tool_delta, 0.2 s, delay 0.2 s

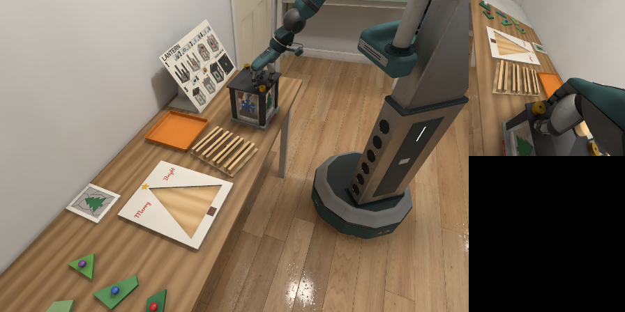R 58 557 860, 0 100 0, -98 0 -19, 16, tips 15 24 125, 15 68 126, 7 43 74. Base. Camera 1567, -7 74 67, 100 9 0

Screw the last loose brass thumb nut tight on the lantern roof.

R510516500500500499499t500501499i500500499m500500500 B500500500
